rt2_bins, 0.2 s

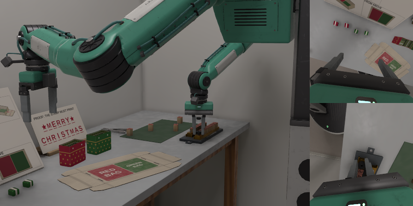R 310 -345 44, 0 0 -100, 97 24 0, 22. L 594 303 234, 0 0 -100, 0 -100 0, 110. Base. Camera -117 1284 486, 35 -92 -19, -94 -35 -1

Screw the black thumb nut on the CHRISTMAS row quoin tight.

0 130 127 128 128 128 40 216 128 128 128 128 128 128 0 128 128 128
